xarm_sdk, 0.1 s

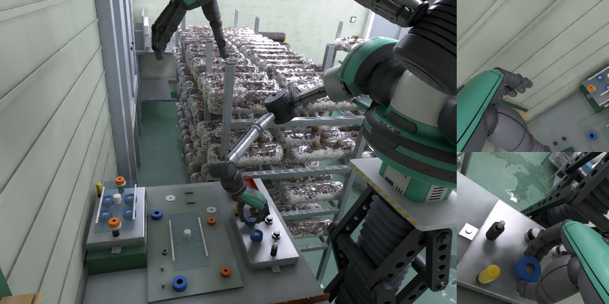R 324 -192 58, 0 1 -100, -100 10 0, 33, tips 15 21 125, 24 69 126, 6 69 126, -10 40 66, -21 39 59. L 533 -50 605, 0 0 -100, -100 0 0, 96, tips 15 12 123, 21 -106 124, 4 -106 125, -13 -107 122, -28 -104 102. Base. Camera 603 526 720, -22 -85 -48, -97 22 6
right.set_servo_cartesian([324.1, -191.8, 58.0, -179.9, 0.6, -95.5])
right.set_gripper_position(292)
right.move_thumb(15.1, 21.0, 124.9)
right.move_index(23.9, 68.8, 126.0)
right.move_middle(6.1, 69.3, 125.9)
right.move_ring(-9.8, 39.9, 65.9)
right.move_little(-21.4, 38.8, 59.3)
left.set_servo_cartesian([533.0, -50.4, 604.7, 179.9, 0.1, -90.0])
left.set_gripper_position(850)
left.move_thumb(15.0, 12.0, 123.1)
left.move_index(21.1, -105.7, 124.2)
left.move_middle(4.0, -106.2, 125.3)
left.move_ring(-12.6, -106.9, 121.5)
left.move_little(-28.1, -104.4, 102.2)
base.move(0.0, 0.0, 0.0)

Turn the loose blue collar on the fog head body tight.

right.set_servo_cartesian([324.1, -191.4, 57.6, -179.9, 0.6, -112.9])
right.set_gripper_position(144)
right.move_thumb(16.5, 37.6, 121.4)
right.move_index(22.9, 62.7, 123.9)
right.move_middle(6.1, 64.3, 123.3)
right.move_ring(-9.8, 39.9, 62.9)
right.move_little(-20.9, 39.3, 56.7)
left.set_servo_cartesian([533.1, -50.2, 604.7, 179.9, 0.1, -90.0])
base.move(-0.1, 0.2, 0.0)
